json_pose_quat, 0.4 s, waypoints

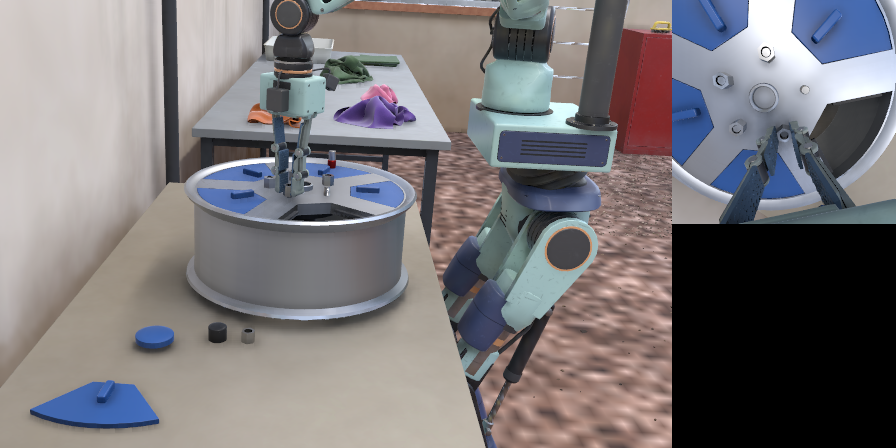R 455 233 208, 0 0 -100, -84 54 0, 21. Base. Camera 380 1481 567, -1 -94 -33, -100 -1 5
{"arm": {"position": [0.455, 0.233, 0.208], "rotation": [0.000, 0.479, -0.878, 0.000], "gripper": 0.021}, "base": [0.000, 0.000, 0.000]}

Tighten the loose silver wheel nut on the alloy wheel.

{"arm": {"position": [0.455, 0.232, 0.208], "rotation": [-0.001, 0.779, -0.628, 0.002], "gripper": 0.030}}
